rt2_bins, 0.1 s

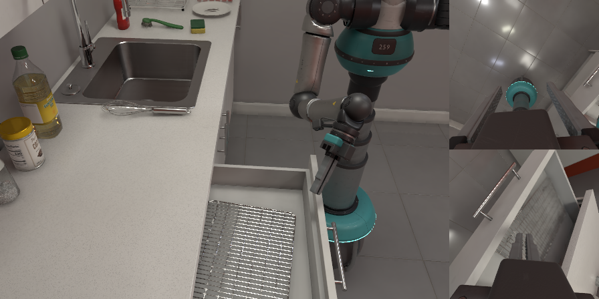R 481 -203 928, 56 -38 -74, 38 -68 63, 5. L 430 228 1141, 0 0 -100, 59 -81 1, 80. Camera 1187 -376 1631, -77 -7 -64, -9 100 0

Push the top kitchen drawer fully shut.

0 134 143 127 132 125 116 231 128 128 128 128 128 128 0
